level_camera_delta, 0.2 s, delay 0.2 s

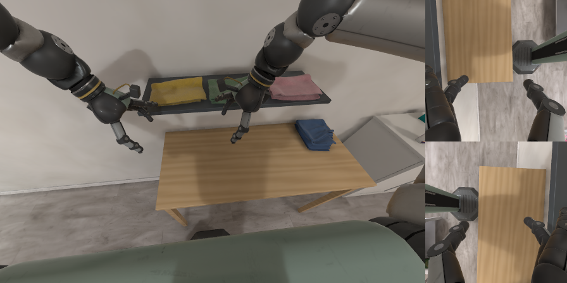R 53 323 320, -38 92 -2, -21 -6 98, 99, tips 0 -59 145, 23 102 129, 0 58 147, -23 102 129. L -210 324 288, 37 93 4, -1 5 -100, 99, tips 0 59 145, 23 -103 129, 0 -58 147, -23 -103 129. Base. Head -6 52. Camera 764, 0 79 61, 100 0 0

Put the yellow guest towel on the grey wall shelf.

R501497492501500500501t500500500i500500500m500501500r500499500 L501497492501500500501t500500500i500500500m500500500r500500500 B426500503 E500499
